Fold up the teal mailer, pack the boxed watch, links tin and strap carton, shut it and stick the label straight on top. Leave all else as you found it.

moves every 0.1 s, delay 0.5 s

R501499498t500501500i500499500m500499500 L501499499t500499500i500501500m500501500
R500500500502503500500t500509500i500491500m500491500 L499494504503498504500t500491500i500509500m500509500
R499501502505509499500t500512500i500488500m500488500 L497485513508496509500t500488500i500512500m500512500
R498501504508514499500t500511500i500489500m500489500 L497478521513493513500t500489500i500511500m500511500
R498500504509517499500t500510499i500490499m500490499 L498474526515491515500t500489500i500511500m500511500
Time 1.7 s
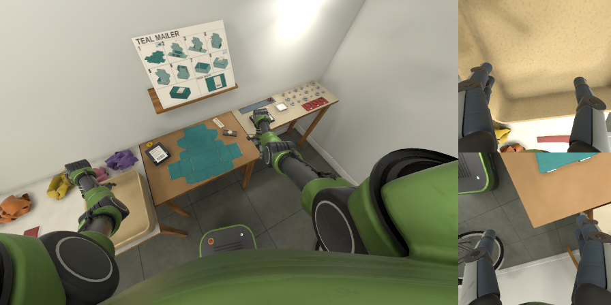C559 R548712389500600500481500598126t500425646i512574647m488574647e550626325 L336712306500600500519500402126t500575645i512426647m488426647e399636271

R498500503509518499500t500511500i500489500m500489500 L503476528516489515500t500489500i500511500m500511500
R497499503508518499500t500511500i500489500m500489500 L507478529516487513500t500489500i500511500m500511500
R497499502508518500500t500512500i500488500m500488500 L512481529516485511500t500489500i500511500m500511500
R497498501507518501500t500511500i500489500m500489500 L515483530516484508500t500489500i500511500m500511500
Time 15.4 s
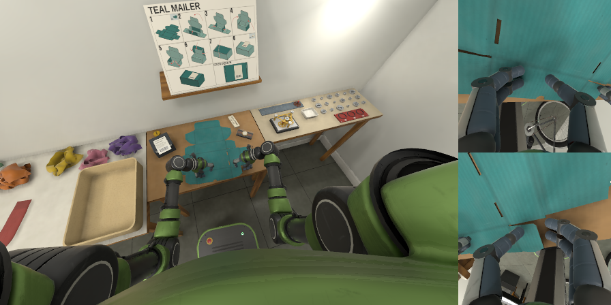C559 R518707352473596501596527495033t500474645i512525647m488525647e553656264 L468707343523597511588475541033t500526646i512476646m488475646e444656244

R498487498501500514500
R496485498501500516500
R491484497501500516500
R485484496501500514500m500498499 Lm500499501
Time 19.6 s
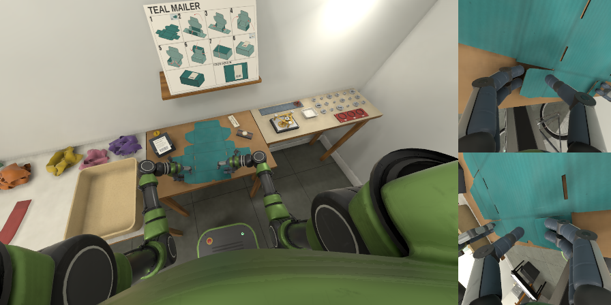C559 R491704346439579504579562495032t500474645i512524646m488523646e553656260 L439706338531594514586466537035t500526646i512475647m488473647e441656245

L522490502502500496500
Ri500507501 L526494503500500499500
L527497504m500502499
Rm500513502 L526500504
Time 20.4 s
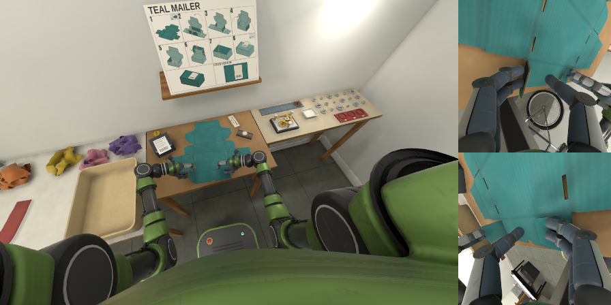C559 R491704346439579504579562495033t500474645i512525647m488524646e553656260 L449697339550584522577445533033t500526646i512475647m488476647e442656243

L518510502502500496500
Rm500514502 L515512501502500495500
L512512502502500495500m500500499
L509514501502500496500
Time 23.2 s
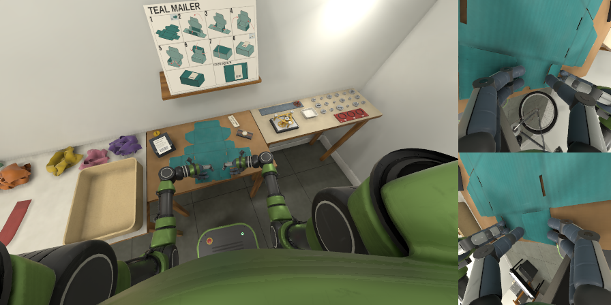C559 R499704345438578503578562497037t500474645i512529647m488527647e553656259 L472703341555579526573439532032t500526646i512477646m488476647e444656238

R509491555499502495500m500491498 L472491558501498507500i500499500m500508498
R519497556499503492500 L473495560502496511500i500505499m500506498
R524500553499503489500 L473497560502495515500i500507499m500503499
R528502551499504486500 L473497559503495517500i500506499
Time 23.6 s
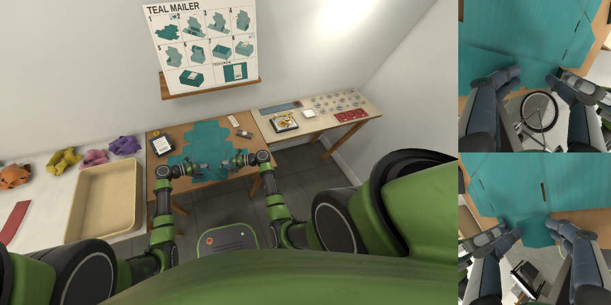C559 R494701347440580504580560495038t500474645i512525647m488535649e552656259 L466701343554580524574441532040t500526646i512470648m488468648e443656240

R529504551498504485500 L473497559503494518500
R529504551498504484500 L473500559504494518500
R529505552498504485500 L473503560504493518500
R529507548499504485500 L473510556504494517500
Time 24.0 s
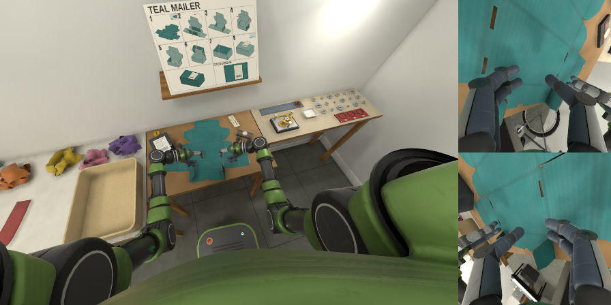C559 R497697367446584505584554491034t500474645i512525646m488526647e551653278 L454697363547585526578447534036t500526646i512470648m488475646e437652262

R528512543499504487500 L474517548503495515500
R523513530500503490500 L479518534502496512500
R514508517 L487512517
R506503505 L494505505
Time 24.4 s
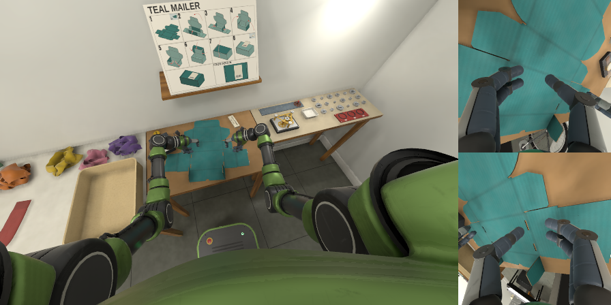C559 R505699382460591505590541487034t500474645i512525646m488526647e550649291 L446697382529591530584461537034t500526646i512474647m488475646e435647274

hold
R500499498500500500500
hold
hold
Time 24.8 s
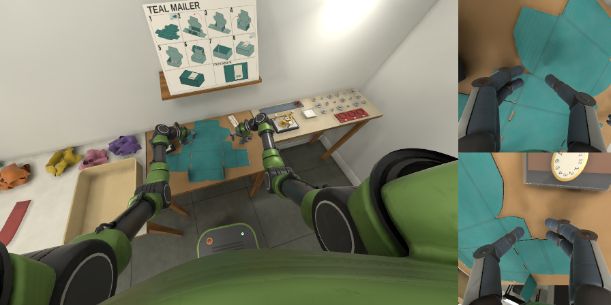C559 R516703398475597504595525482034t500474645i512525646m488526647e551641307 L436703400510593534588476542034t500526646i512474647m488475646e433637290

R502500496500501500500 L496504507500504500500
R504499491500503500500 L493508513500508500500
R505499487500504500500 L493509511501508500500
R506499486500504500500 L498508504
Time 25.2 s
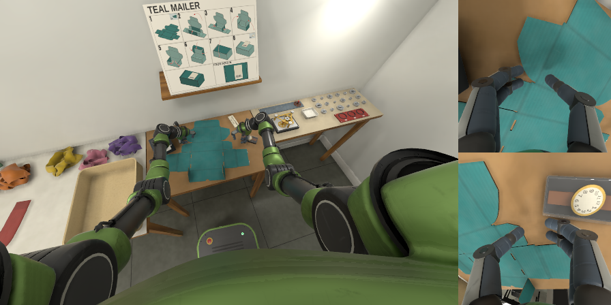C559 R517703399476597505595524482034t500474645i512525646m488526647e551641307 L435703401508593535588477542034t500526646i512474647m488475646e433637291

R506499486500504500500 L507505497
R506499487500504500500 L514502495
R504500491500503500500 L519501493
L520501492m500499501
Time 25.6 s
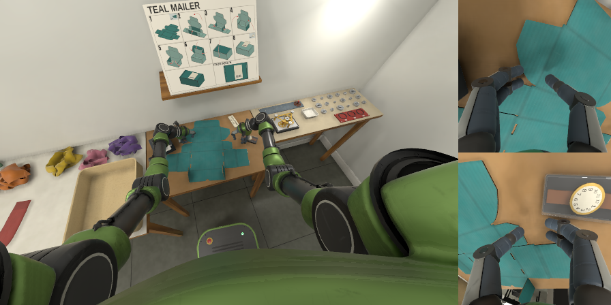C559 R517704397476597505595524480034t500474645i512525646m488526647e551643304 L433705404510593534590477537034t500526646i512474647m488475646e430630298

L523501489
L525502487
L527502485
L528502484m500500501
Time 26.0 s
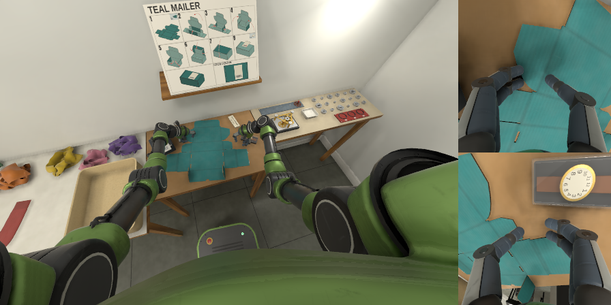C559 R519703394476597506594524476034t500474645i512525646m488526647e552645300 L434707404510593535591477535034t500526646i512474647m488476646e431630299

L527502485
L523502487
L517502490
L510501493
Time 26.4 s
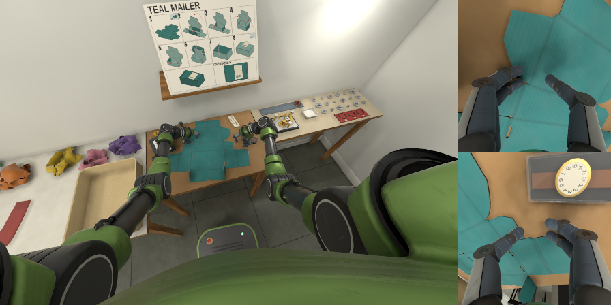C559 R520704393476597506594524475034t500474645i512525646m488526647e552646299 L442706401510593535591477535034t500526646i512474647m488475646e435636292

L499496496
L489491497498500499500
L477487490493500496500
L469487481486500493500
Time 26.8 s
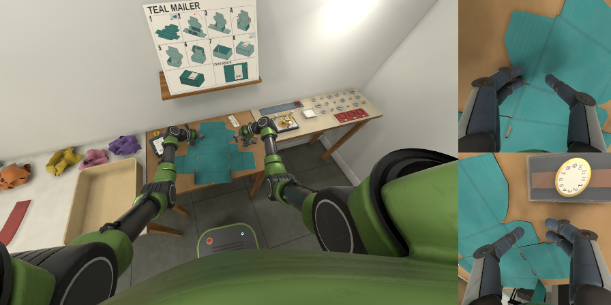C559 R520704393476597506594524475034t500474645i512525646m488526647e552646299 L449706398510593535591477535034t500526646i512474647m488475647e438640288

L464493472481500491500
L464500471480500491500
L475503478485500493500
L487501488
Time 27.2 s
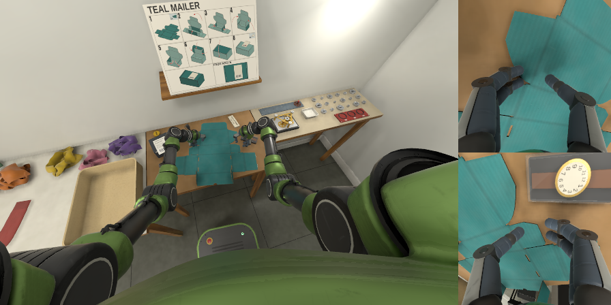C559 R520704393476597506594524475034t500474645i512525646m488526647e552646299 L450706396510593534591477535034t500526646i512474647m488475647e438641286

hold
hold
hold
hold
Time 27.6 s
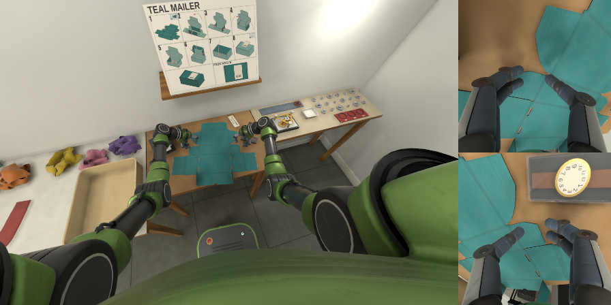C559 R520704393476597506594524475034t500474645i512525646m488526647e552646299 L439703389519597517589476539034t500526646i512474647m488475647e432638289

R496505499500501500500 L501506503
R492511499500502500500 L502511506500501500500
R489512499 L505512505
R489509499 L507508503
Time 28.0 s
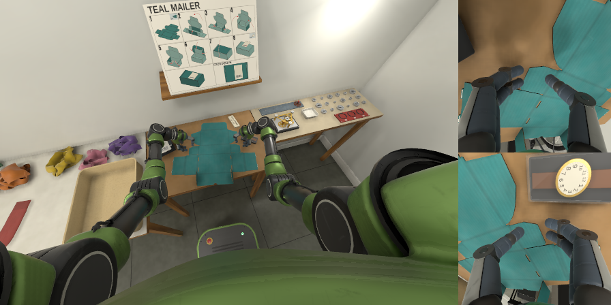C559 R520704393476597506594524475034t500474645i512525646m488526647e552646299 L436704386522597510588476541034t500526646i512474647m488475647e430637290

R490503499 L509504500501501501500
R491500498 L510502499
R493498498500500499500 L508500498500500501500m500500499
R495496499499500497500 L507498498498500502500
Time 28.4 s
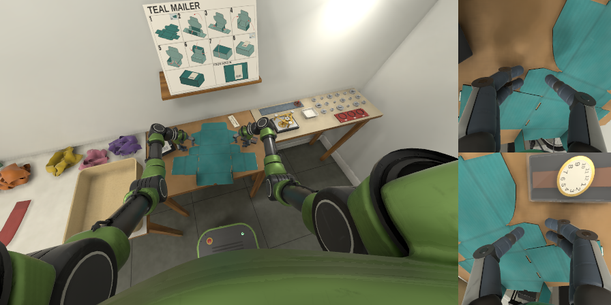C559 R518706393477597506593524474034t500474645i512525646m488526647e551646299 L437706387522597510588476540034t500526646i512474647m488475647e430634294

R494494499498500492500m500496500 L507495498496500507500m500504499
R493491499496500487500m500494499 L508491499494500512500
R490487499495500482500m500492499 L510488500493500517500m500507499
R489486499494500479500m500490498 L512486500491500520500m500509499
